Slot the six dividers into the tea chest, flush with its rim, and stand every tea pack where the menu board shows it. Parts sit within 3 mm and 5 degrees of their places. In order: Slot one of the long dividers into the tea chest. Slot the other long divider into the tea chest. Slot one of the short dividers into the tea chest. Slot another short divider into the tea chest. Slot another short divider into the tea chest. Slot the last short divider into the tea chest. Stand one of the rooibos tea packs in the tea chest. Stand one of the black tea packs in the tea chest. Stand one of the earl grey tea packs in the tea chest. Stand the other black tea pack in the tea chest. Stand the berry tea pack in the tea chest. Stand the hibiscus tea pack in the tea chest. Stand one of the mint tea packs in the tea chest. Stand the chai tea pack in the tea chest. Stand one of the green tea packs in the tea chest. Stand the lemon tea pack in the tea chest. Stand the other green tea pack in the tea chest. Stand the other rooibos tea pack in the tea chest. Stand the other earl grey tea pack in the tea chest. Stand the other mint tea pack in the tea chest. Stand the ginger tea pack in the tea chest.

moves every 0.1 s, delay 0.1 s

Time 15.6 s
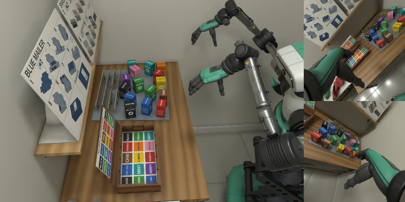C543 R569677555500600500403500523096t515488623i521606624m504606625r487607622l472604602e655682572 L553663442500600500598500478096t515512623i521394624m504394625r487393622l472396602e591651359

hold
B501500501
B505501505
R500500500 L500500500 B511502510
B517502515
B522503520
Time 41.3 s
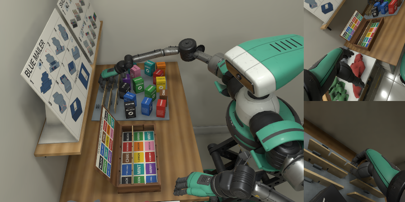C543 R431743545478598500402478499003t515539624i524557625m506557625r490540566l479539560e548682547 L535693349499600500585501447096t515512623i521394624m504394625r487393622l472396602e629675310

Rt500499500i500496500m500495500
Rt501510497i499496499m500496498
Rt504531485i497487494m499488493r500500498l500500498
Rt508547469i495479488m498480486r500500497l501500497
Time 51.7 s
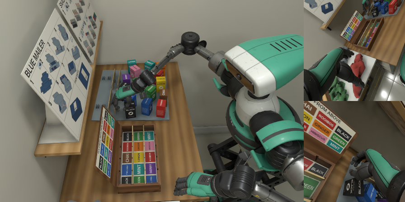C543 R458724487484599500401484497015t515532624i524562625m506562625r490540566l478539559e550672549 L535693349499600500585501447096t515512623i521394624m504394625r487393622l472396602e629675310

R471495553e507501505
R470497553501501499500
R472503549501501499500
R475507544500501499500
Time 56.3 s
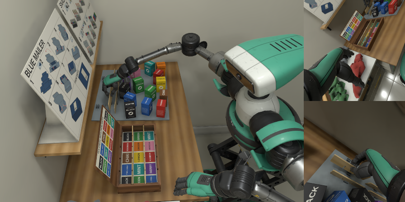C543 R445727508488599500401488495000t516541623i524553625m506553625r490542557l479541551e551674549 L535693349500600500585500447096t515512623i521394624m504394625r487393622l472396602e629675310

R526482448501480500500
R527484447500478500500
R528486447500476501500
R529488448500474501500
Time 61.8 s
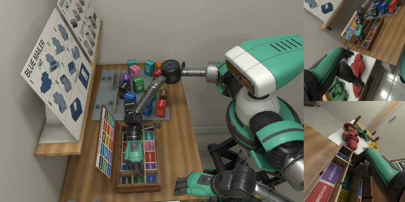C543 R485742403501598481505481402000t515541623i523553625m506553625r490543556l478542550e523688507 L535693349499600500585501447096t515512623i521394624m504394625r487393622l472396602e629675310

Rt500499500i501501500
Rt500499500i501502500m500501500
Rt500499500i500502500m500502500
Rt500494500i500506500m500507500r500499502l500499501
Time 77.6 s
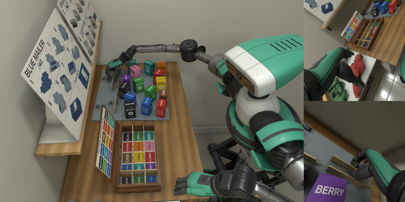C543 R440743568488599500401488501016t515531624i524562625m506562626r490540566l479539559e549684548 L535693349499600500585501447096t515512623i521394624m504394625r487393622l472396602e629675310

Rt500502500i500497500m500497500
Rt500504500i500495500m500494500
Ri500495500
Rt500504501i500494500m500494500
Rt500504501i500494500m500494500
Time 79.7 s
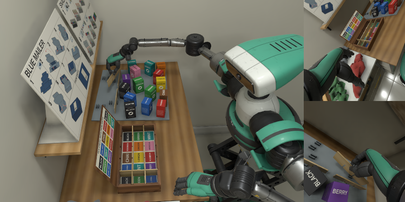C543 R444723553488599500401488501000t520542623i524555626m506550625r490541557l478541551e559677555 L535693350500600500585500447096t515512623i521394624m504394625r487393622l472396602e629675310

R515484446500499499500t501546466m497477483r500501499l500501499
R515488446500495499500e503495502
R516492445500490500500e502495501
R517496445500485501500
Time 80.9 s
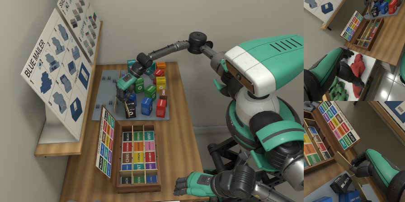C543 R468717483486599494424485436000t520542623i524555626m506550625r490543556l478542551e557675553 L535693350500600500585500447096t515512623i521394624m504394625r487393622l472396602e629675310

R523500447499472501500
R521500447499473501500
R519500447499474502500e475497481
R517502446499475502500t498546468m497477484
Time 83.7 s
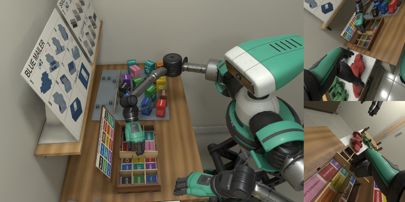C543 R485730419498598482530484406000t519541624i524554626m506551625r490543556l478542551e525685516 L535693349499600500585501447096t515512623i521394624m504394625r487393622l472396602e629675310

R500505500
R500506500500500499500
R499506500500500497500e499500496
R498505500500500496500
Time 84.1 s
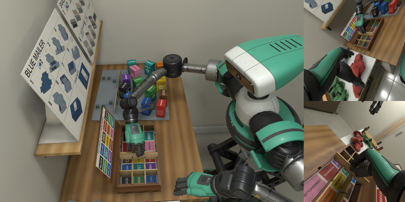C543 R485733419500598482530483406000t519541624i524554626m506551625r490543556l478542551e525686515 L535693349499600500585501447096t515512623i521394624m504394625r487393622l472396602e629675310

R498504499500500495500
R498505500500500496500
R498505500
R499505500
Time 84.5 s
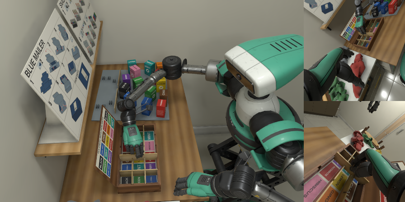C543 R484735419505598482529482406000t519541624i524554626m506551625r490543556l478542551e525687513 L535693349500600500585500447096t515512623i521394624m504394625r487393622l472396602e629675310

R500505500
R501506500
R500506500
R500505500
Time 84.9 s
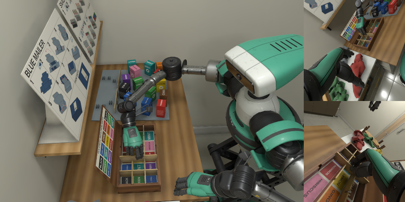C543 R484738419505598482529482406000t519541624i524554626m506551625r490543556l478542551e525688513 L535693349499600500585501447096t515512623i521394624m504394625r487393622l472396602e629675310

R500505500
R500505500
R500505500
R500505500
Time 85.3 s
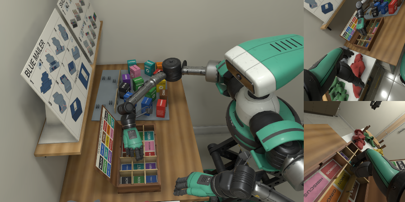C543 R484740419505598482529482406000t519541624i524554626m506551625r490543556l478542551e525689513 L535693349499600500585501447096t515512623i521394624m504394625r487393622l472396602e629675310

R500504500m497479485
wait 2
Rt498545469i492471483m497480486
R501501500t496524489i497485494m499490494
R501500500t499500500i499500500m500499500
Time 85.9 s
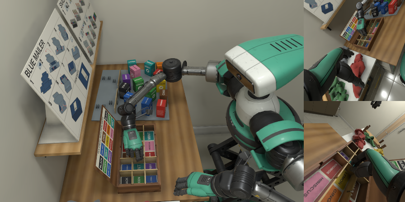C543 R484741419505598482529482406000t519541624i524555626m507551625r490543556l478542551e525690513 L535693349499600500585501447096t515512623i521394624m504394625r487393622l472396602e629675310

Rt499499500i499501500m499501500
Rt499499500i499502500m499501500
Rt499499499i500502499m500502499
Rt499498499i500503499m500503499
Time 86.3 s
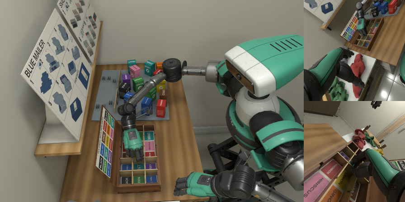C543 R484741419505598482529482406002t519538624i524557626m507553625r490543556l478542551e525690513 L535693349500600500585501447096t515512623i521394624m504394625r487393622l472396602e629675310

Rt498491500i500509499m500512499r500498504l500499501
Rt497490501i500507500m500511500r500499504l501498505
Rt497494501i500504500m500507501r500497504l500499504
Rr500499505l501499506
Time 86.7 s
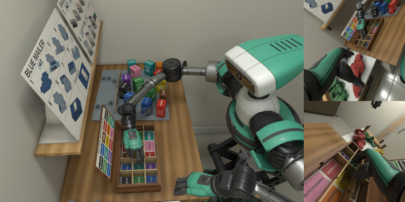C543 R484741419505598482529482406020t517529624i524565626m507564625r490541560l478540554e525690513 L535693349499600500585501447096t515512623i521394624m504394625r487393622l472396602e629675310

Rr500499505
Rr500501503l501499504
Rr500500502l500500502
Rl500500501
R500498500t499500500r500500501
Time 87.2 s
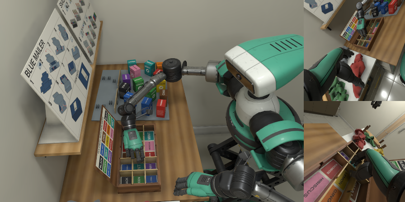C543 R484741419505598482529482406020t516529625i524564625m507564626r490540565l479539559e525690513 L535693349499600500585501447096t515512623i521394624m504394625r487393622l472396602e629675310

R500493500
R500486502
R498484510
R496484520500501500500t500502500i500497500m500498500e504490514
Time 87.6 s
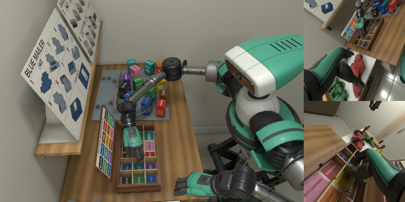C543 R484736420505598482529482406020t515529625i524564625m507564626r490540566l479539559e525688514 L535693349499600500585501447096t515512623i521394624m504394625r487393622l472396602e629675310

R492484534500506500500t501507498i500497499m499496498e509489526
R490485546500512500500t500502500i500498500m500498500e516490538
R488486553500517499500e522492543
R488487556500520499500e527493543
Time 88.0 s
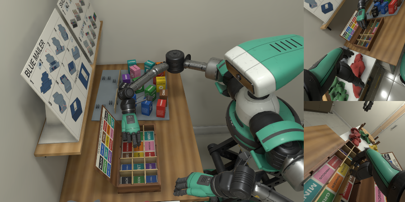C543 R480730438502598482514482403014t515532624i524562625m507562625r490540566l479539559e532684529 L535693349500600500585500447096t515512623i521394624m504394625r487393622l472396602e629675310

R487488556500522500500e531493541
R488490557500524500500e533493538
R488492557499525500500e534494534
R487494557499526500500e536495531
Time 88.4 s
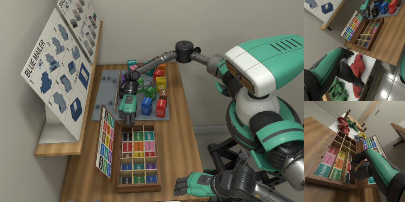C543 R474725463495598481479481404015t515532625i524562625m507562626r490540566l479539559e546681545 L535693349499600500585501447096t515512623i521394624m504394625r487393622l472396602e629675310

R486495557500527500500
R486497556500528500500
R486496556500528500500
R486496557499528500500
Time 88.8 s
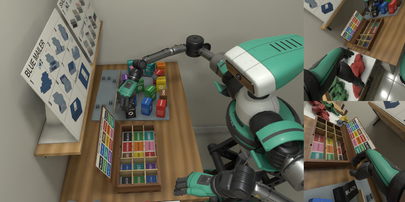C543 R468724487488598484442480421015t515532625i524562625m507562626r490540566l479539559e560680555 L535693349500600500585501447096t515512623i521394624m504394625r487393622l472396602e629675310

R485496557499528500500
R485496556500528500500
R485496556500527501500
R485497556500527501500
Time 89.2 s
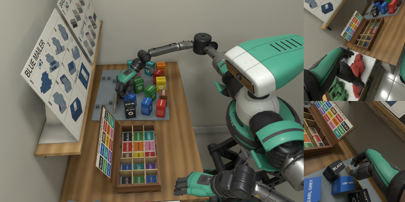C543 R461722512481598489416478451015t515532625i524562625m507562626r490540566l479539559e569680559 L535693349499600500585501447096t515512623i521394624m504394625r487393622l472396602e629675310

R485498557500525500500
R485499557501523500500
R486500557501522500500
R487501556500520501500
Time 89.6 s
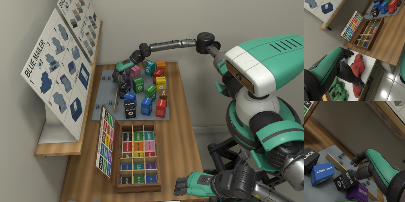C543 R455721537479598496404478484015t515532625i524562625m507562626r490540566l479539559e571680560 L535693349499600500585501447096t515512623i521394624m504394625r487393622l472396602e629675310

R487504557500515501500
R488506556501510500500
R489508551
R491510544e488500496
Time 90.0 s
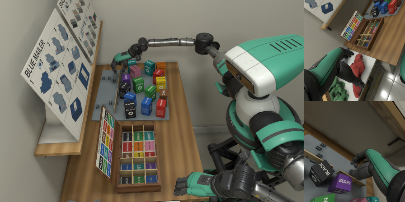C543 R450724560478598500402478499015t515532625i524562625m507562626r490540566l479539559e569680559 L535693350499600500585501447096t515512623i521394624m504394625r487393622l472396602e629675310

R494511531e490498496
R496508519
R499506509
hold
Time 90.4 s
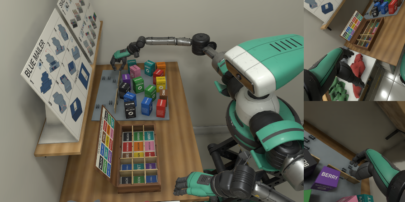C543 R448728570478598500402478499015t515532625i524562625m507562626r490540566l479539559e565680557 L535693349499600500585501447096t515512623i521394624m504394625r487393622l472396602e629675310

hold
hold
R499508500
R499517500500501500500
R500523500
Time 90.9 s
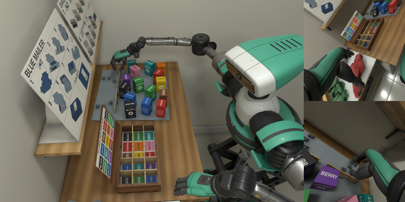C543 R448730570478598500402478499015t515532625i524562625m507562626r490540566l479539559e565681557 L535693349499600500585501447096t515512623i521394624m504394625r487393622l472396602e629675310

R500524500
R500523500
R501519500
R501513500
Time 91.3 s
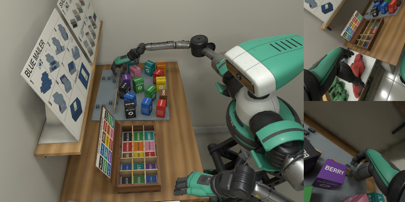C543 R448740570478598500402478500015t515532625i524562625m507562626r490540566l479539559e563683557 L535693350499600500585501447096t515512623i521394624m504394625r487393622l472396602e629675310

R501508500
hold
hold
Rt500503500i500497500m500496500
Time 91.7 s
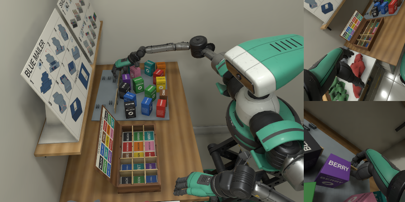C543 R448743570478598500402478500015t515532625i524562625m507562626r490540566l479539559e563683556 L535693349499600500585501447096t515512623i521394624m504394625r487393622l472396602e629675310

Rt500505500i500495500m500494500
Rt500505500i500495500m500494500
Rt500505500i500494500m500494500
Rt500505500i500494500m500494500
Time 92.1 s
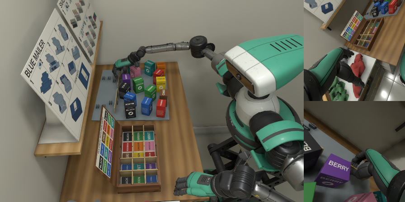C543 R448743570478598500402478500005t515536625i524557626m507556626r490540566l479539559e563683556 L535693349499600500585501447096t515512623i521394624m504394625r487393622l472396602e629675310

Ri500494500
Rt502521491i498491496m499490494r500500499l500500499
Rt506540477i495482490m497482487r500500497l500500497
Rt509551462i493476484m497475481l501500497
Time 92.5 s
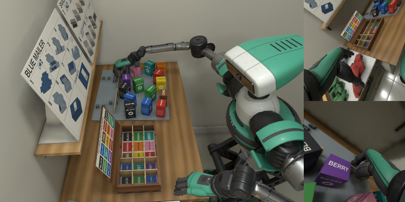C543 R449743570478598500402478500000t515539625i524553626m507553626r490540565l479539559e563683556 L535693349499600500585501447096t515512623i521394624m504394625r487393622l472396602e629675310

Rt509549464m496475482r500500497
Rt509549464i493474485m496473482r500500497l501501498
Ri493473485m497473481l501501498
Rt509548465r500500497l500500498
